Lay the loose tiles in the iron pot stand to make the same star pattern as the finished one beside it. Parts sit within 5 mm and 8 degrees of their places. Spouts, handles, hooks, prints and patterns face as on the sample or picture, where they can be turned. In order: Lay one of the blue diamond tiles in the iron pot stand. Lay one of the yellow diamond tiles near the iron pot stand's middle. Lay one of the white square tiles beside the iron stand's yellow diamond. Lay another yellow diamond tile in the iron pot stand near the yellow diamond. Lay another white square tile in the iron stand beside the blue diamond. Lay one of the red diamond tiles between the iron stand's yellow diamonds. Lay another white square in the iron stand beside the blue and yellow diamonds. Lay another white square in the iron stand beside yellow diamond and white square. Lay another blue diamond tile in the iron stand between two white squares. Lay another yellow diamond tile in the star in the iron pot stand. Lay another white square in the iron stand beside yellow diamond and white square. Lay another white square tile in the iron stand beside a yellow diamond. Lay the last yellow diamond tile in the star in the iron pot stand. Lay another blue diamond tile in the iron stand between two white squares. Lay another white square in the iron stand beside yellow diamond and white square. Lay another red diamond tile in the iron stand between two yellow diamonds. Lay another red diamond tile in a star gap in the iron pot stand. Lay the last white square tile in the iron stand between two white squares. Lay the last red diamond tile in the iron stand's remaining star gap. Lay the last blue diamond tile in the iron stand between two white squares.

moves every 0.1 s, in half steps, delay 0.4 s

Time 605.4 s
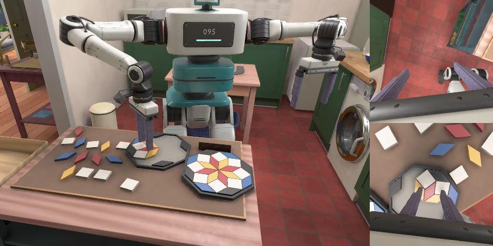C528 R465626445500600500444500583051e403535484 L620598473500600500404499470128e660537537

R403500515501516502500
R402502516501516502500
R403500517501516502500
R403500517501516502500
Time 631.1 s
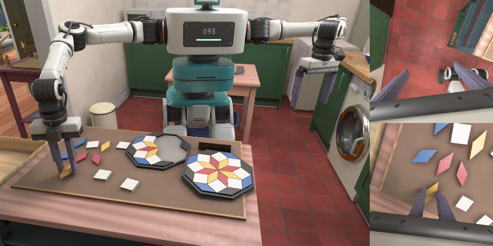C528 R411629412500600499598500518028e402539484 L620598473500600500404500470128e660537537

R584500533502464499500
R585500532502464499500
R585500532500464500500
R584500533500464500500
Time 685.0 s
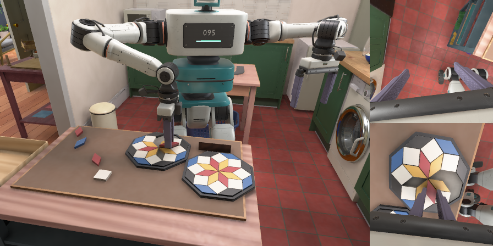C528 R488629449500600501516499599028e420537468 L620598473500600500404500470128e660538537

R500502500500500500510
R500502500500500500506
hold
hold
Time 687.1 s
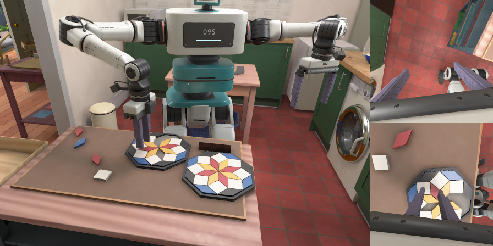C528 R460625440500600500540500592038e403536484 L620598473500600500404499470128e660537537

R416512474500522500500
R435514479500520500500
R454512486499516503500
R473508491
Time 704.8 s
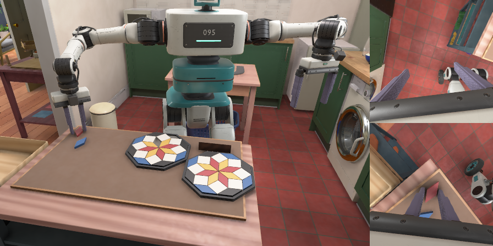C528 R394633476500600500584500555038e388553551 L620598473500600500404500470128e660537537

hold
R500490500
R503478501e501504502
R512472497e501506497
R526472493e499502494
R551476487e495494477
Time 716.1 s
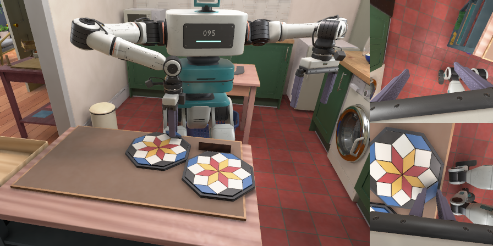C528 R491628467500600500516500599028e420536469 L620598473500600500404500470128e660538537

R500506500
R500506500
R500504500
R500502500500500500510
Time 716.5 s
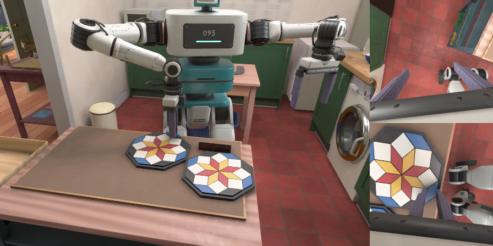C528 R491630467500600500516500599028e421536468 L620598473500600500404500470128e660538537

R500502500500500500506
hold
hold
hold
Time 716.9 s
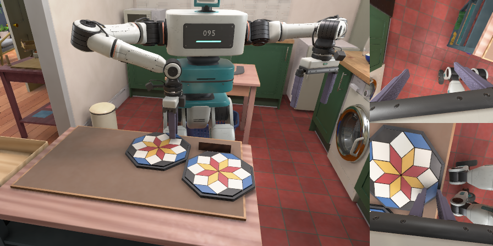C528 R491631467500600500516500599028e421537468 L620598473500600500404500470128e660538537

hold
hold
hold
R500488500
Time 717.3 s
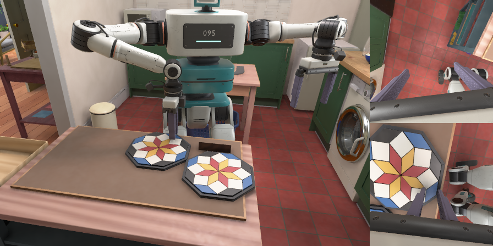C528 R491631467500600500516500599034e421537468 L620598473500600500404500470128e660538537

R497476499500500500540
R492462498500500500540
R483450496500500500540e481468519
R470436493501500502540
R456426489501500502540
R443420488500500500540
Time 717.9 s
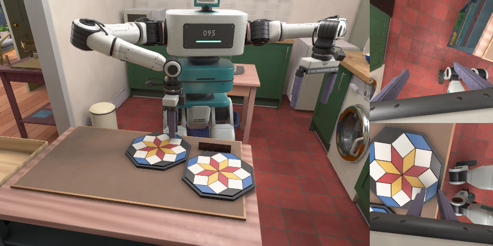C528 R491627467500600500516500599034e419535470 L620598473500600500404500470128e660538537

R441420487500500500540
R445426487501500502539
R450434488
R461450491
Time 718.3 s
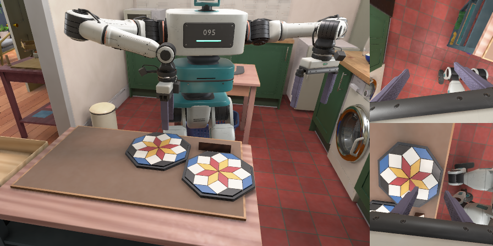C528 R483612465500600499516501599078e409528479 L620598473500600500404500470128e660537537

R472466493
R483480496
R493490497
R497496499
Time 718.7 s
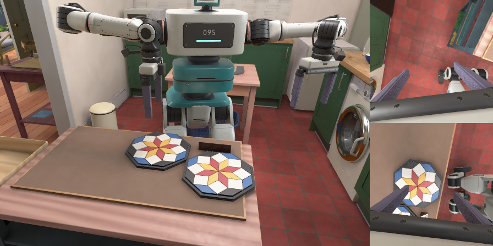C528 R472597462500600500516500599128e401526490 L620598473499600500404499470128e660537537

hold
R500500500
hold
hold
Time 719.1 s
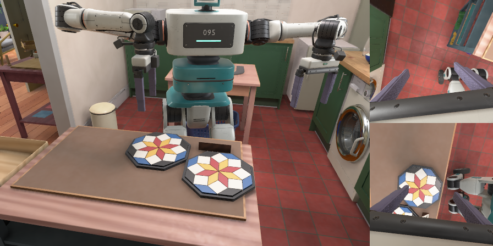C528 R469593462500600500516500599128e400526491 L620598473500600500404499470128e660537537

hold
hold
hold
hold
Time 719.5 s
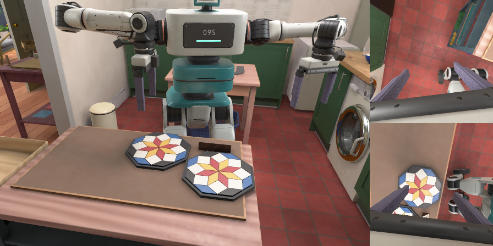C528 R468593462500600500516500599128e400526491 L620598473500600500404500470128e660537537

hold
hold
hold
hold
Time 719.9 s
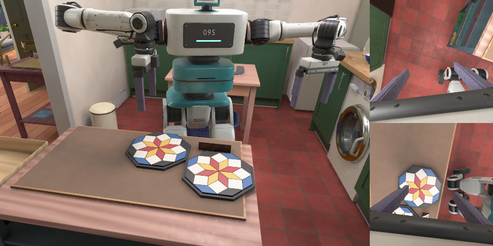C528 R468593462500600500516500599128e400526491 L620598473500600500404500471128e660537537

done
